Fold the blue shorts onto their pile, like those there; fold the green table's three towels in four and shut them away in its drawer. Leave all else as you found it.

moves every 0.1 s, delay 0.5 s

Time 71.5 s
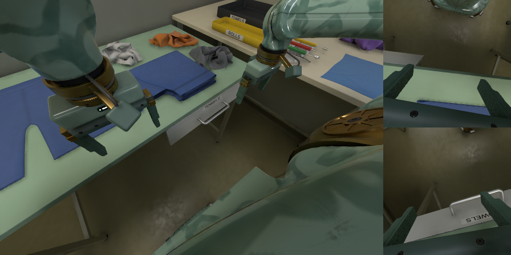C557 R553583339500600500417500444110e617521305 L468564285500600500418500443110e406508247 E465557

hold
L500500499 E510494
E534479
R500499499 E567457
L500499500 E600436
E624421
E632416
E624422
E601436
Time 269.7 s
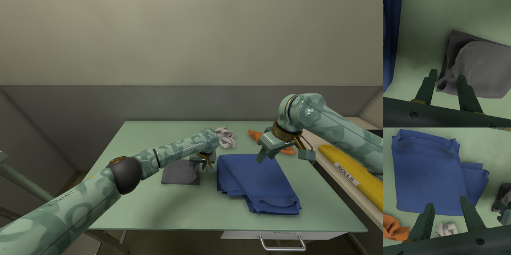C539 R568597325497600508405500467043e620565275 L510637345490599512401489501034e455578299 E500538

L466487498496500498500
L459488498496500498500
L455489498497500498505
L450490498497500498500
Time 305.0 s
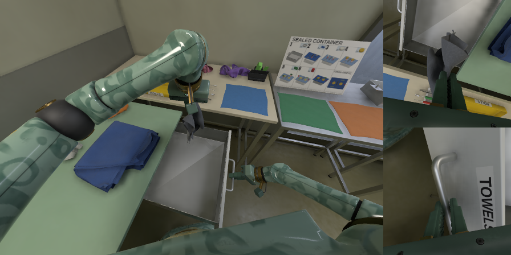C551 R551668308431570520433428519011e620590246 L503582338504596528401500515003e439555298 E490550

L524523507503504499500
L523524508503503499500
L522525508503503499500
L522526509503503499500
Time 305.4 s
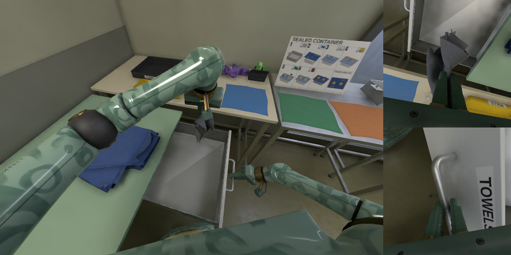C551 R551668309431570520433428519011e620590246 L515590341506595531402500519003e450561296 E490550

L521527509502503499500
L519526508502503499500
L511516505
L504505502
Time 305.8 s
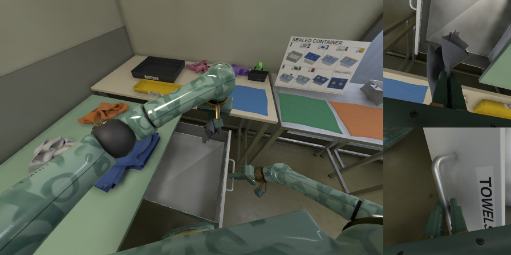C551 R551668308431570520433428519011e620590246 L524598344508594533403500523003e457564294 E490550

hold
hold
hold
hold
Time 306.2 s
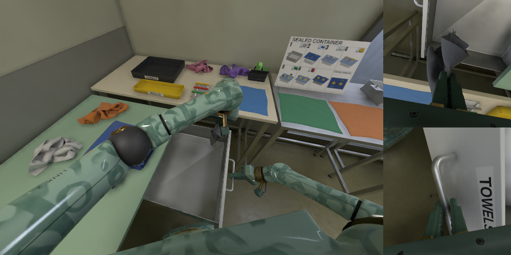C551 R551668308431570520433428519011e620590246 L533610347510593535404500527003e465566291 E490550

L499500500
hold
L499500500
hold
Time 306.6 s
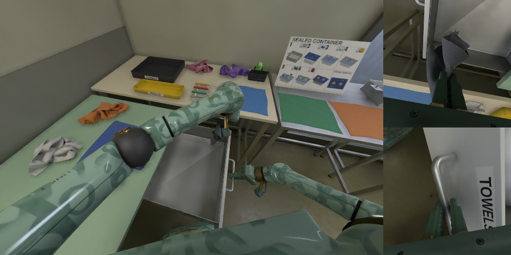C551 R551668309431570520433428519011e620590246 L534611348510593536404500527003e466566290 E490550

hold
hold
hold
hold
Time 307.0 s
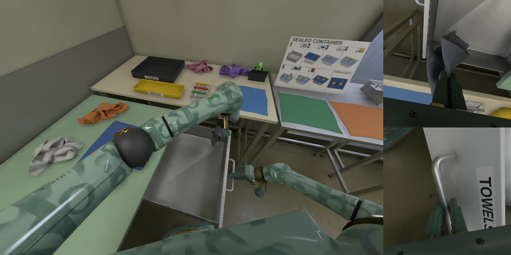C551 R551668309431570520433428519011e620590246 L534611348510593536404500527003e466567290 E490550

hold
hold
hold
hold
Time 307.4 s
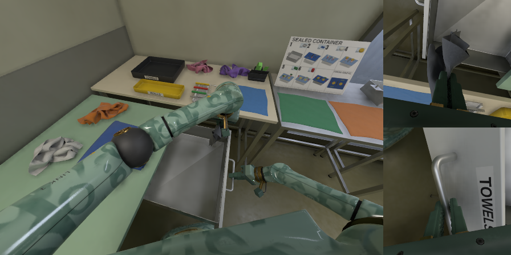C551 R551668309431570520433428519011e620591246 L533611348510593536404500527003e466567290 E490550

hold
hold
hold
R500500502500500500510
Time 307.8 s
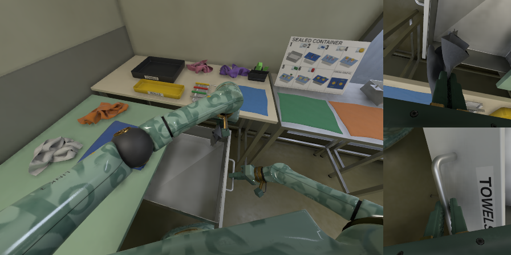C551 R551668309431570520433428519011e620591246 L533611348510593536404500527003e466567290 E490550

R500500502500500500508
hold
hold
R499499499500501500520
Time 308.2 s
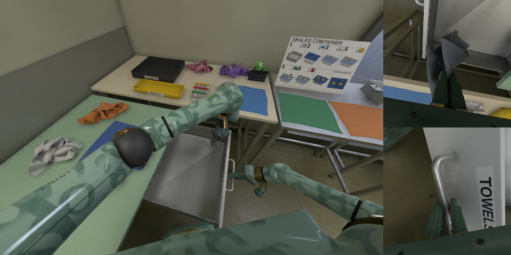C551 R551668309431570520433428519011e620591246 L533611348510593536404500527003e466567290 E490550

hold
hold
hold
R502498499
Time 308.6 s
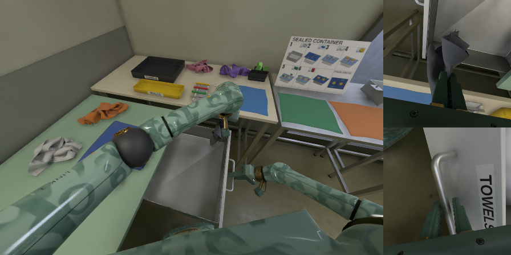C551 R551668309431570519433428519019e619591246 L533611347510593536404500527003e466567290 E490550

R505495498
R510490497
R515486495
R517482494
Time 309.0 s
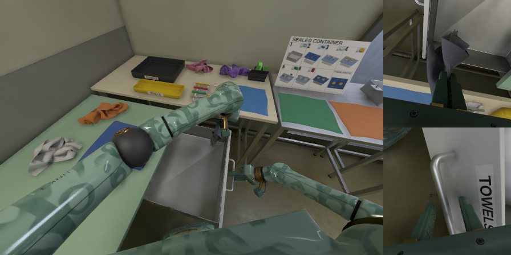C551 R551668309431570520433428520039e620591246 L533611348510593536404500527003e466567290 E490550

R517482494
R516483496502497499503
R514484497505491496500
R513485498506486492503
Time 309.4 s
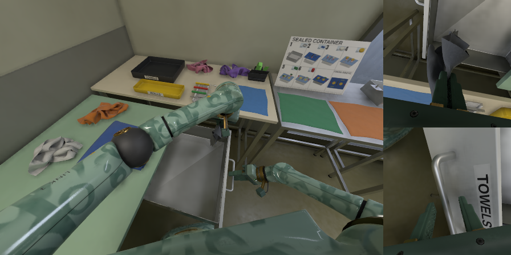C551 R554665308431570520433428519039e623586244 L533611348510593536404500527003e466567290 E490550

R512486500507485491500
R512486502508485491503
R513487502508485491500
R514486504507485491503
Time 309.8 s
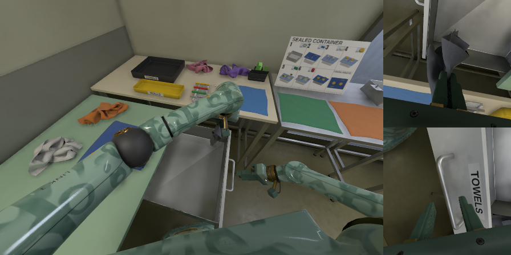C551 R561658306432570519431429516042e629577244 L533611348510593536404500527003e466567290 E490550

R513486506507485491500
R513486508508485491503
R514487508508484491500
R514487509507485491503
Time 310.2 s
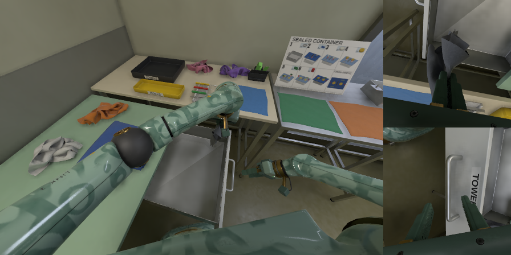C551 R566653306437576513423437495048e632570247 L533611348510593536404500527003e466567290 E490550

R513487511507485491500
R513487513507485491503
R514487514508485490500
R514487515508485490503
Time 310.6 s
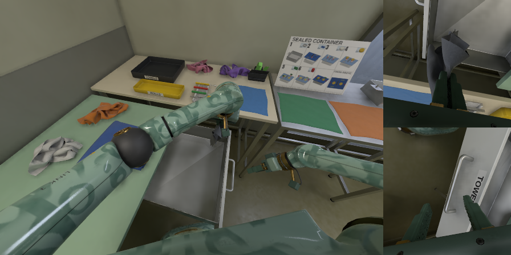C551 R572646309447584509419452468054e634560253 L533611348510593536404500527003e466567290 E490550

R513488516508485491500
R512488518508485491503
R512488519507485491500
R512488519507485491503
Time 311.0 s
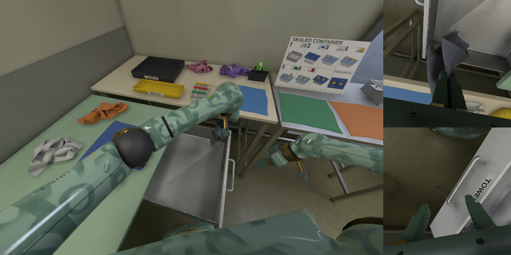C551 R578641314457590507423467446060e635556256 L533611348510593536404500527003e466567290 E490550

R512488520508485491500
R509490517507488492500
R505495509
hold
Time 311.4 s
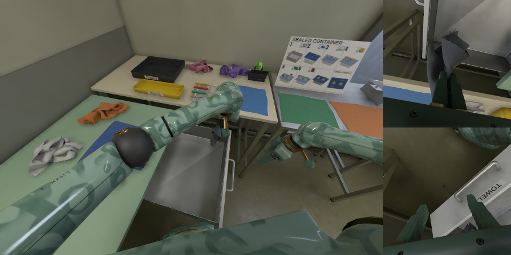C551 R583636320467594509432483429066e635556257 L533611348510593536404500527003e466567290 E490550

R500499500500500500500
hold
hold
hold
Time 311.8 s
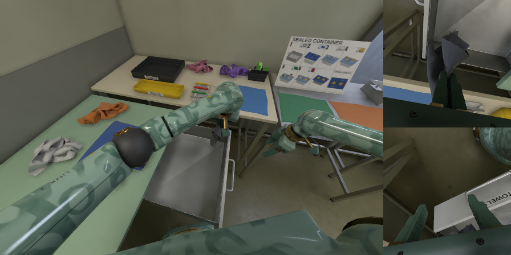C551 R588631328477596513448499414069e633559259 L533611348510593536404500527003e466567290 E490550

hold
R499499499
R498499499
hold
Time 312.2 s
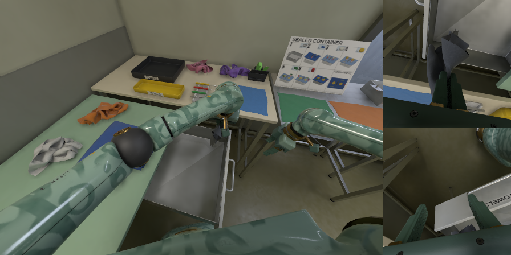C551 R588631329477597513448499414069e633559260 L533611348510593536404500527003e466567290 E490550

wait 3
Re501499500 L500498499e499502502
R500499499e502497501 Le498505504
Re504494503 Le498508506
R500498500e504489505 Le498510507
Re503481508 Le498513507
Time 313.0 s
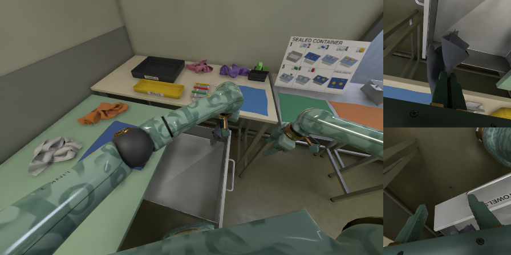C551 R588631328477597513448499414069e633559260 L533611348510593536404500527003e466567290 E490550

Re501471512 Le499513508
R500499499e498467514 Le499514509
Re494471513 Le499514509
Re493478508 L500499500e499514509
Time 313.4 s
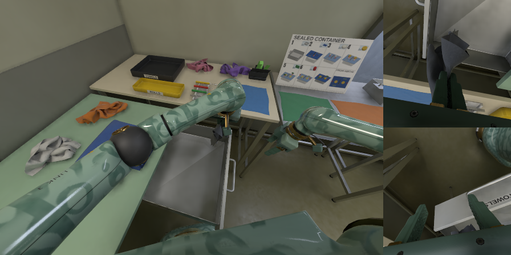C551 R588626327477597513448499414069e635552259 L534606346510593536404500527003e465565290 E490550

R500500499e494486505 Le500512509
Re494492503 Le500510508
R500500500e496496501 L500499500e500508506
Re497499500 Le501506504
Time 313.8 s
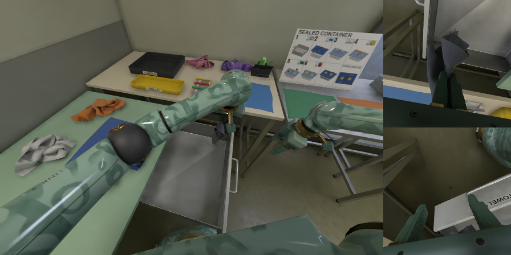C551 R589618323478597513448500414069e635532261 L534598342510593536404500527003e465563290 E490550

L500501499
L500501499
hold
hold
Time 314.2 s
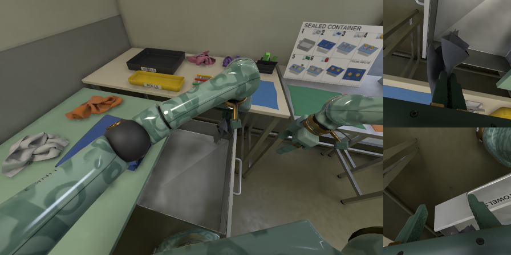C551 R589610320477597513448500414069e633520259 L535590339510593536404500527003e466560290 E490550

L500500500
hold
hold
hold
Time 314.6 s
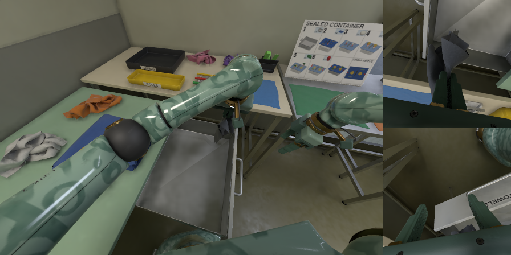C551 R589609319477597513448500414069e633519258 L535589338510593536404500527003e466560290 E490550

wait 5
L502508499e498501501
L504517499500501499500e496501502
L503521499499501498500
L502520500499501498500
L502520500499501498500
L502519500499501498500
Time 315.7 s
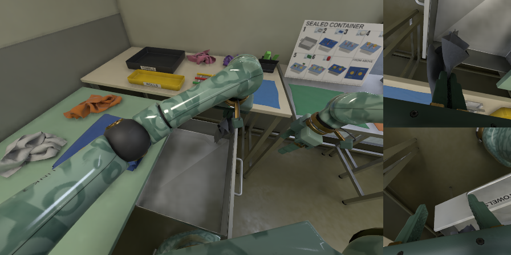C551 R589609319477597513448499414069e633519258 L535590338510593536404500527003e466560290 E490550

L501519500499501497500
L500518501499501498500
L498519501499501499500
L495519502
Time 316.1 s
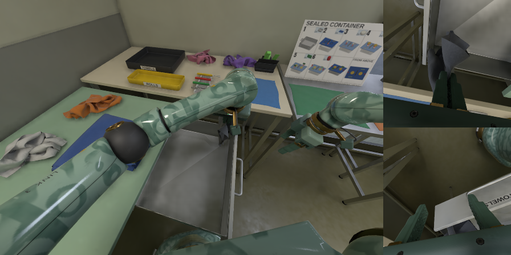C551 R589609319477597513448499414069e633518258 L537598338513593534404503528003e465562290 E490550

L491519503
L488518505
L486518505
L484517505
